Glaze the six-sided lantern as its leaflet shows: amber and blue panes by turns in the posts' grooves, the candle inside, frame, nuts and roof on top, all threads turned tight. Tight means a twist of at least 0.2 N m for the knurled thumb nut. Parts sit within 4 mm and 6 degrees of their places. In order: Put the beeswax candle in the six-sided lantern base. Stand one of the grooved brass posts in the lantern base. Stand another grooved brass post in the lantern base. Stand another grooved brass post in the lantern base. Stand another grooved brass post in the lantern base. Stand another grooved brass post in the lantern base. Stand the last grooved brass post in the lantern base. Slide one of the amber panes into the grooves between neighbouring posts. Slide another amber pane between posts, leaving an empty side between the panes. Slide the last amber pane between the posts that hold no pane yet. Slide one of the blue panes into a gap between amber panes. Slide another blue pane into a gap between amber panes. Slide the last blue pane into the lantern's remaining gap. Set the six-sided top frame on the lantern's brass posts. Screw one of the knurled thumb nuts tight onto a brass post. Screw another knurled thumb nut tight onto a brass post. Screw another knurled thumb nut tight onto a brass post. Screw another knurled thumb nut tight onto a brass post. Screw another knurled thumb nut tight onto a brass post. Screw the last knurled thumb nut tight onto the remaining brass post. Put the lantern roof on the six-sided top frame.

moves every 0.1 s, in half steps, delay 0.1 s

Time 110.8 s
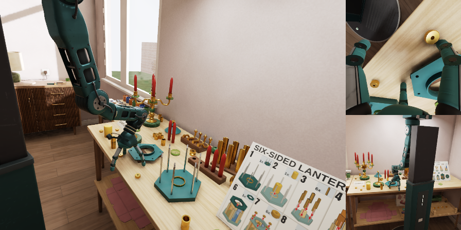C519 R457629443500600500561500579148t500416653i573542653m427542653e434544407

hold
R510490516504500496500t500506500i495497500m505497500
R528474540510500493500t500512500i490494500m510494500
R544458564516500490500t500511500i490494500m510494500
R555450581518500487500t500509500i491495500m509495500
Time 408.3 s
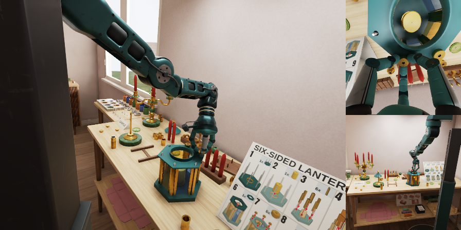C519 R540590412503600505527494596018t500482652i516509652m485508652e493509389

R498500500510614496500
R500500502508614498500
R500500502506614502500
R502500502504616504500
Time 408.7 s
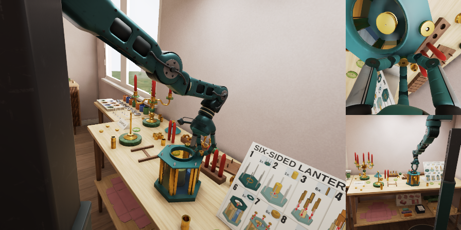C519 R539589412510599504589489544018t500483652i516509653m485509653e497508385

R502500504504616508500
R504502502504616510500
R504502502506614510500t500511495i483490490m517491491
R504502502506614510500
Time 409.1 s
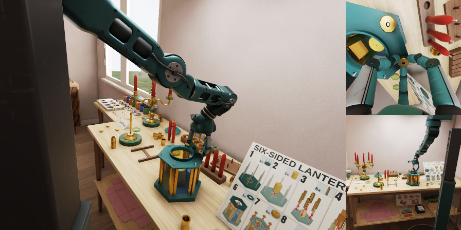C519 R539590412504600498593495463018t500483652i516509652m485509653e497512378

R504502500506614506500
R502502500506616502500
R502502500504616498500
R500502500504614498500
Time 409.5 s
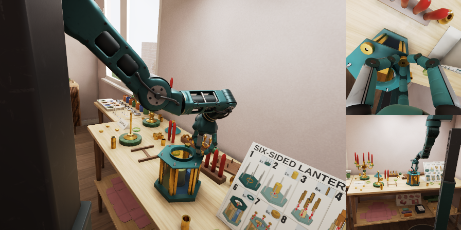C519 R540590412499600499534499406019t500482652i515509652m485509653e486527369

R500502500502614498500
R500502500502614498500
R500502500500614496500
R500502500500608496500
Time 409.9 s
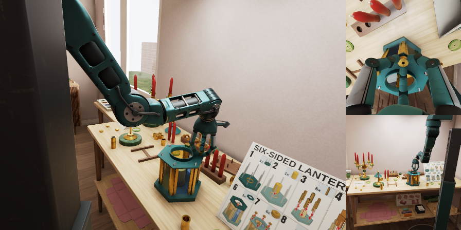C519 R539590412499600499453499412019t500482652i515509652m485509653e473536366

R502500502502572496500
R502500502502530498500
hold
hold
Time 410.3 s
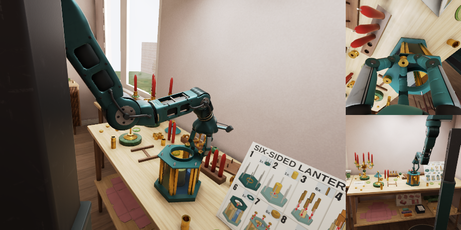C519 R540590412500600501427500432019t500482652i516509652m485509653e470537366

Rt500510495i486492492m515493492
R502500500498490498500t500504498i494496497m506497497
R500498500498452500500t500499500i500500501m499500500
R500494500500412500500t500499500i501500500
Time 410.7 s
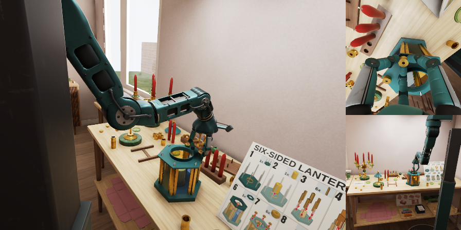C519 R539589412500600499438499422021t500481652i517510653m484509653e471537366

R502490500500392500500t500498500i501501500m499501500
R502490500500386500500t500498500i501501499m498501500
R502492500500386502500t500496500i504502500m496502500
R500496500500386502500t500496500i504502500m495503499
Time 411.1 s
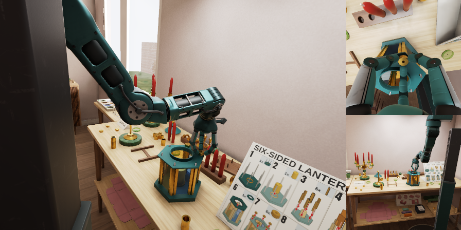C519 R540588412501600499514499401026t500478652i518511653m482511653e482530368

R500498500500386502500t500497500
R500498500498386500500m498501500
R500498502496386498500t500499500
R498498502496386494500
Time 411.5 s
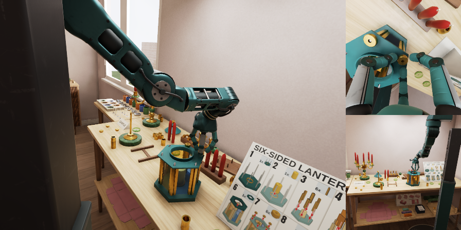C519 R540588412502600499583497445033t500475652i521512653m478513653e495516375

R498496502496386492500
R496496500498386490500
R498496500500386492500
R498498498500386496500
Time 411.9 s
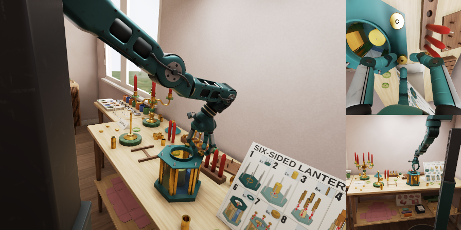C519 R540587412509600503596491525033t500475652i521512653m478513653e497508383

R500498500498386500500
R500500500496386500500
R500500502494386502500
R498502502492388504500
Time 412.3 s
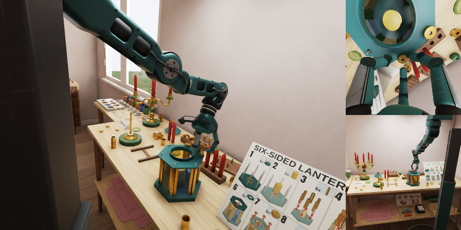C519 R540587412503600507545492589033t500475652i521512653m478513653e494509387

R500500504490388502500
R500502502490386498500
R500502500492386498500
R498502500496386498500
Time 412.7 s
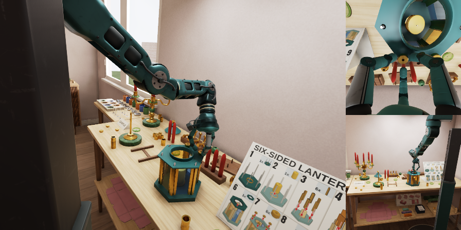C519 R540587412499600501464499593033t500475652i521512653m478513653e484520386

R498500500498386498500
R498502498500386498500
R500504498500386498500
R500508498500386498500
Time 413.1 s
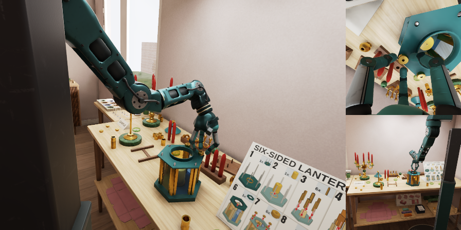C519 R540588412499600500407499536033t500475652i521512653m478513653e473532377

R500510500502386500500
R500508500502394500500
R502504500502434498500
R500502498502474498500
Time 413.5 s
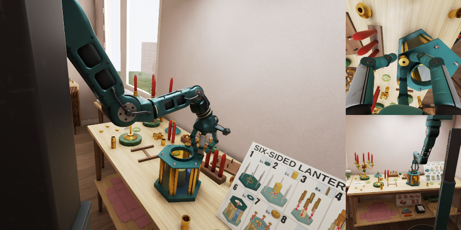C519 R540589412500600500406500467033t500475652i521512653m478513653e469537369

hold
hold
R498502500500502502500t500502500i497498500m503498500
R498502500500504502500t500504500i495497500m505497500
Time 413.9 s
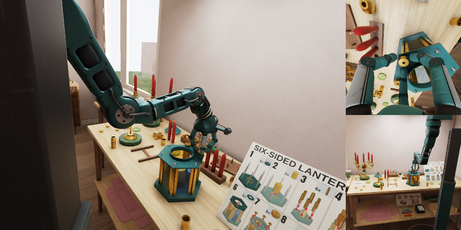C519 R540589412500600500406500465032t500475652i521512653m479512653e469537369

R500500500t500504501
R500500500500510500500t500504500i496498499m505497499
R500500500500546500500t500501500i498499499m502499499
R498500502500586500500t500504498i493496497m506496497
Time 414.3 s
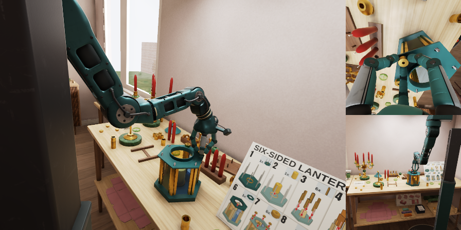C519 R539589412500600500402500480023t500480653i517510652m483510653e469537370

R500498502500608500500t500509495i487493493m513493493
R502500502500612500500t500515493i481489489m519489489
R502498502498614500500t500515493m519489489
R502498502498614500500
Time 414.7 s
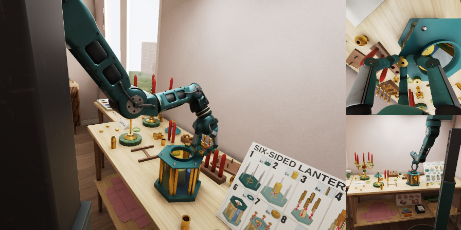C519 R539590412500600501418499557018t500481651i514508651m485509651e475530379

R502498502500614500500
R502496500502616502500
R502496500506616502500
R502496498508614502500
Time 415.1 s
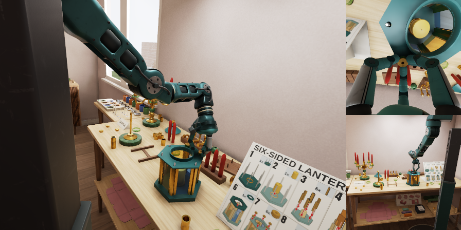C519 R539590412500600503487497599018t500481651i514508651m485509651e487516388

R502494498512614500500
R500494498512614498500
R500494498510614496500
R500494500506616496500
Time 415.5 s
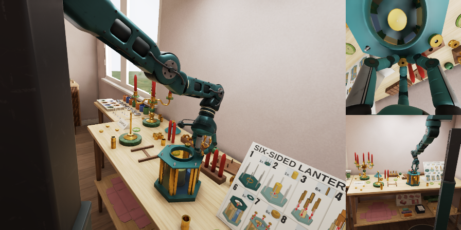C519 R540590412507600507564490576018t500481651i514508652m485509652e495508387

R500494500504616500500
R500496500502614504500
R502496500502616508500
R502496500504616512500
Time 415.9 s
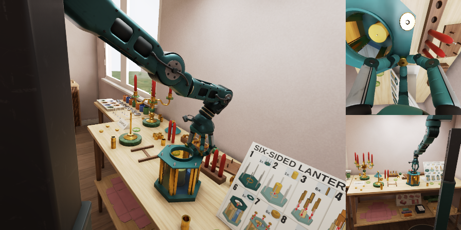C519 R540590412509600499600491502018t500482651i514508652m485509652e498508382

R502498500508616512500
R502498500508616508500
R500498498508614504500
R500498500506614502500
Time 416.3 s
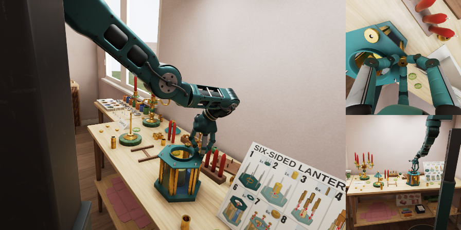C519 R540590412501600498568498427018t500481652i514508652m485509652e492520373

R498498500504616500500
R498498500504616498500
R498498502502614498500t500513494i484490490m517489490
R498498502502614498500i484490490m517489490
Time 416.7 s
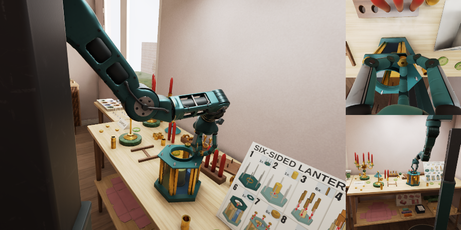C519 R540590412499600499491499400018t500481652i514508651m485509652e479532367

R498498502502614496500i484490490m517489490
R500496502502608496500i484490490m517489490
R500496504502568496500i484490490m517489489
Ri484490490m517489489
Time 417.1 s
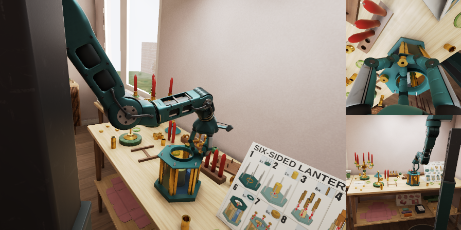C519 R539590412499600500428499430018t500481652i514508651m485509652e470537366

R502496502500504498500i484490490m516489490
Ri484490490m516489490
Ri484490490m517489490
Rt500510496i488492493m513491493
Rt500503499i496497498m504497498
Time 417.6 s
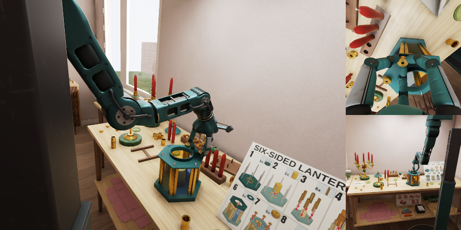C519 R539590412500600499427499432018t500481652i514508652m485509652e470537367

R502496502502490500500t500499500i501500500m499500500
R500494502500452500500t500499500
R500490502500412500500t500498500i501501500m499501500
R502490500500392500500t500498499i501501499m498501499
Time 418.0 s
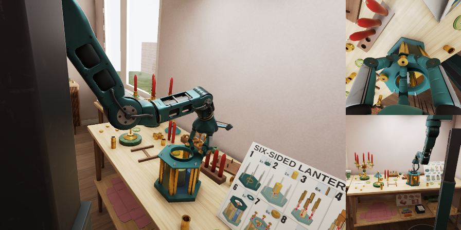C519 R539588412500600499454499411023t500479652i517510652m483510652e473536366

R502492500502388500500i501501499
R500496500502386502500t500499500i503502500m497502500
R500498500500384502500t500499501
R500500500498384500500t500499501i503502501m498501501
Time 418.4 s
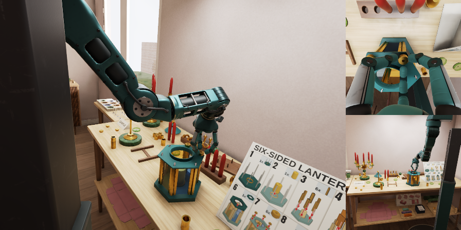C519 R540587412501600500535499406028t500477652i519511652m481511652e485528369

R500500500498386500500
R500498502496386498500t500499500
R498496502496388494500m499500500
R496496500496388492500
